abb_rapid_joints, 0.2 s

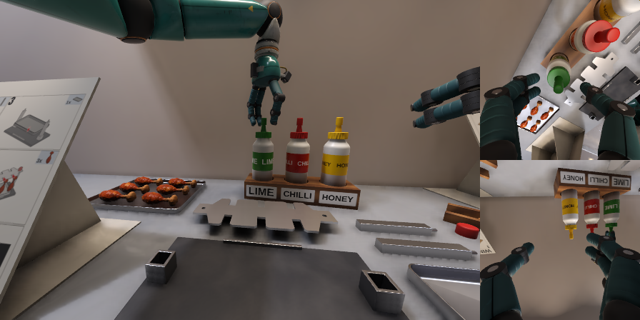R joints 125 72 -113 135 -1 -42 24, 521 -49 211, 75 58 -32, -61 79 2, 81, tips 0 -50 145, 12 49 147, -12 49 147. L joints 113 64 -76 73 -77 99 -83, 576 268 215, 0 0 -100, -46 -89 0, 62, tips 0 40 146, 12 -39 147, -12 -39 147. Torso joints 444. Base. Head 37 11. Camera 179 56 190, 79 59 -19, 60 -80 0
T_ROB_R: MoveAbsJ [124.7,72.3,-113.0,135.4,-0.8,-42.0,24.4], vmax, fine, tool0;
T_ROB_R: g_MoveTo 81.5;
T_ROB_R: Set_thumb [0.0,-50.0,145.4];
T_ROB_R: Set_index [11.5,48.6,146.8];
T_ROB_R: Set_middle [-11.5,48.6,147.1];
T_ROB_L: MoveAbsJ [112.6,63.9,-76.2,72.6,-77.3,99.5,-83.0], vmax, fine, tool0;
T_ROB_L: g_MoveTo 62.0;
T_ROB_L: Set_thumb [0.0,40.3,145.5];
T_ROB_L: Set_index [11.5,-38.9,146.9];
T_ROB_L: Set_middle [-11.5,-38.7,146.5];
Set_torso [444.1];
Set_base [0.0,0.0,0.0];
Set_head [36.7,11.0];

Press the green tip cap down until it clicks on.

T_ROB_R: g_MoveTo 81.8;
T_ROB_R: Set_thumb [0.0,-50.5,145.3];
T_ROB_R: Set_index [11.5,48.5,146.8];
T_ROB_R: Set_middle [-11.5,48.9,147.1];
T_ROB_L: MoveAbsJ [112.1,64.0,-76.2,73.0,-77.5,98.9,-82.8], vmax, fine, tool0;
T_ROB_L: g_MoveTo 76.4;
T_ROB_L: Set_thumb [0.0,47.0,145.3];
T_ROB_L: Set_index [11.5,-46.3,146.5];
T_ROB_L: Set_middle [-11.5,-46.3,146.2];
